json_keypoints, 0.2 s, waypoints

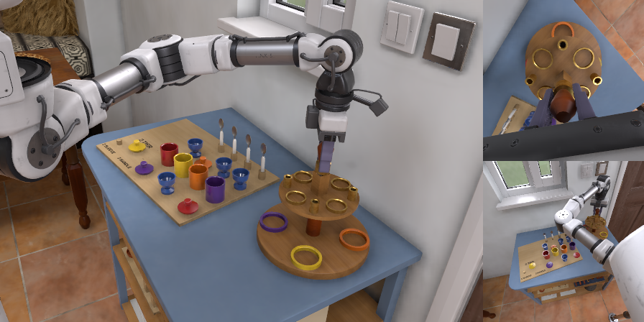R 732 -206 205, 0 0 -100, -74 -67 0, 31. Base. Camera 96 -630 644, 59 62 -51, 73 -68 3
{"arm": {"points": [732.3, -206.3, 324.7, 750.9, -189.2, 204.7, 713.5, -223.4, 204.7]}, "base": [0.0, 0.0, 0.000]}

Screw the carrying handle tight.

{"arm": {"points": [732.3, -206.4, 324.8, 757.8, -188.5, 204.8, 706.5, -224.4, 204.9]}, "base": [-0.1, 0.2, 0.000]}
